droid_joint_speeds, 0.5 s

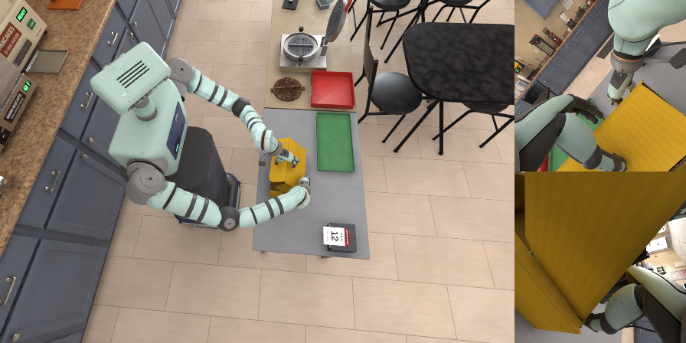R joints 60 24 -43 51 97 -60 -58, 636 -79 83, 34 0 -94, 9 100 4, 26, tips 12 20 105, 18 58 105, 4 58 105. L joints 56 10 -39 94 56 -123 95, 525 -14 196, -1 1 -100, -100 3 1, 63, tips 13 -1 104, 18 -76 105, 4 -76 105. Torso joints 265. Base. Camera 469 -450 1171, -6 37 -93, 100 9 -3

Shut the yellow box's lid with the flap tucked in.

[0.00, 0.00, 0.00, -0.01, 0.00, 0.00, -0.01, 0.67, 0.000, 0.000, 0.000, -0.001, 0.002, 0.002, 0.000, 0.000, 0.000, -0.12, 0.12, -0.29, 0.00, -0.50, 0.51, -0.02, 0.39, -0.001, -0.003, 0.000, 0.000, 0.000, 0.000, 0.000, 0.000, 0.000, 0.000, 0.000, 0.000, 0.000]
